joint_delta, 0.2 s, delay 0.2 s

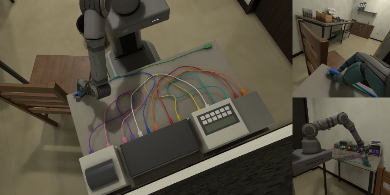R joints 35 61 6 82 128 -71 11, 354 -350 21, 2 -53 -85, -100 -3 0, 1, tips 14 30 104, 13 50 105, 5 37 57. Torso joints 576. Base. Camera 845 -157 974, -34 9 -94, 37 93 -5

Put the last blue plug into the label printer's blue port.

R492413511564457525439499t500509497i501490497m500500498 B500500500
